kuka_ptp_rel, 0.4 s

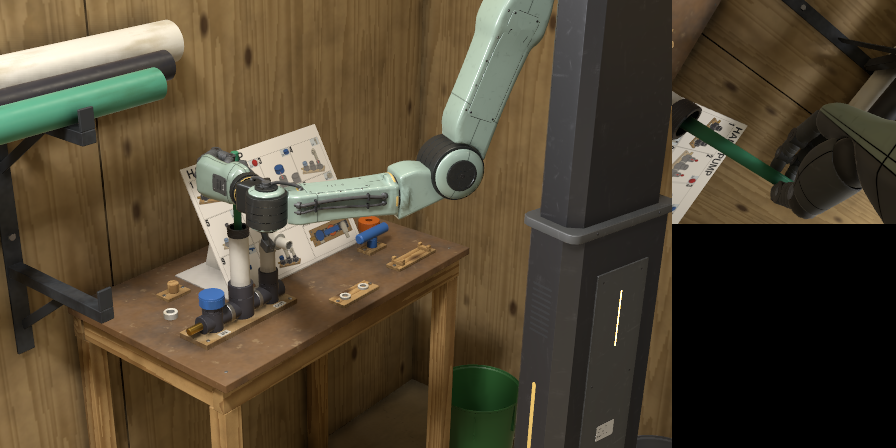R joints -73 14 77 -91 -83 1, 464 377 1116, 69 -72 -1, 72 69 4, 9, tips 16 43 148, 31 70 149, 6 71 150, -13 48 73. Torso joints 835. Base. Camera -1163 1301 1801, 75 -53 -40, -58 -81 0

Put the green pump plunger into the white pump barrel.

PTP_REL {A1 -0.03, A2 1.72, A3 -11.38, A4 -1.26, A5 -0.20, A6 9.76}
GRIP(0.0)
SET_ring({ring_x 0.0, ring_y 1.9, ring_z -4.6})
